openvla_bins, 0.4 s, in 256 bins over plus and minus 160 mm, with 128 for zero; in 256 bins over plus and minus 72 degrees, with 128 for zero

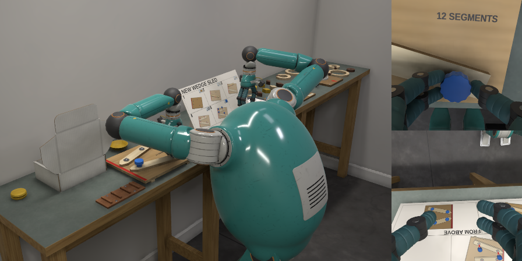R 238 -119 2022, 0 92 40, -65 31 -70, 49, tips 0 -34 146, 12 32 147, -12 32 147. L -91 82 1831, 1 92 40, 67 -30 68, 29, tips 0 24 146, 12 -22 147, -12 -23 146. Base. Camera 865, 0 -92 -40

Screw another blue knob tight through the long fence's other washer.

128 128 128 128 128 128 99 128 128 128 128 128 128 128 128 128 128 128 127 128 212 164 29 128 128 128 128 128 128 128 128 128 128 128 128
